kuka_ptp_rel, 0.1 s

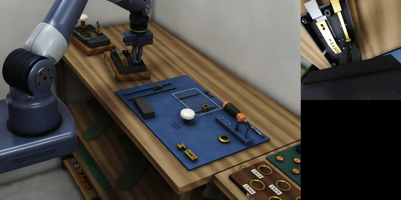R joints -28 53 66 0 61 -51, 549 260 61, 0 0 -100, 98 -20 0, 9. Torso joints 526. Base. Camera -147 -972 755, 45 72 -53, 87 -50 7

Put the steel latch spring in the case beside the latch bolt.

PTP_REL {A1 0.01, A2 0.25, A3 -0.06, A4 0.00, A5 -0.19, A6 -0.01}
GRIP(0.0)
